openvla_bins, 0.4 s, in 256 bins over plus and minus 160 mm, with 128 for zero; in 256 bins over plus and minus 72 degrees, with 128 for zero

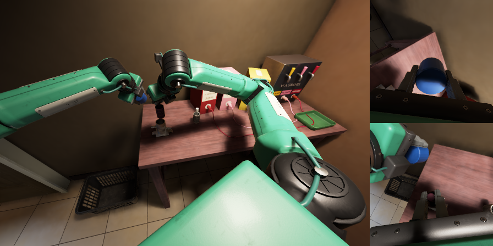R -109 -91 508, -41 24 88, 76 -45 48, 14. L -215 -124 588, 1 12 99, 37 -92 11, 52. Head -34 43. Camera 474, 0 -73 -69

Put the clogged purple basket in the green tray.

198 104 117 128 141 140 26 128 128 128 128 128 128 109 128 128
